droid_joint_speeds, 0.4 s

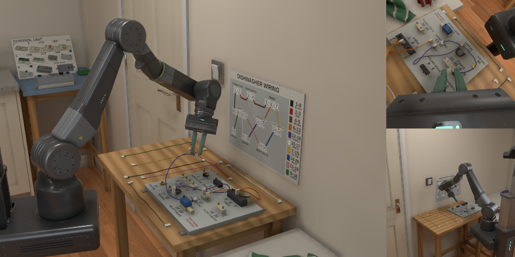R joints -27 45 77 -17 89 -42, 517 88 130, -31 -49 -82, -93 33 17, 17. Torso joints 462. Base. Camera 215 -1306 723, 19 92 -34, 98 -21 -1

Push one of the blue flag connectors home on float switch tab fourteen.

[0.35, -0.43, -0.08, 0.59, -0.01, 0.51, 1.00, 0.000, 0.000, 0.000, 0.000]
